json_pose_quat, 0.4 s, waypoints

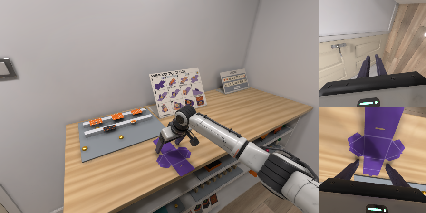R 679 -219 16, 41 10 -90, -24 97 0, 102. L 482 555 177, 60 44 -67, -54 -39 -74, 20. Base. Head -16 27. Camera 157 -26 523, 85 -25 -46, -28 -96 0
{"right": {"position": [0.679, -0.219, 0.016], "rotation": [0.216, -0.117, 0.969, 0.026], "gripper": 0.102}, "left": {"position": [0.482, 0.555, 0.177], "rotation": [0.362, -0.815, 0.414, -0.184], "gripper": 0.020}, "base": [0.000, 0.000, 0.000], "head": [-0.285, 0.478]}

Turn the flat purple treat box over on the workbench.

{"right": {"position": [0.625, -0.233, 0.017], "rotation": [0.203, -0.106, 0.973, 0.025]}, "left": {"position": [0.482, 0.554, 0.177]}}
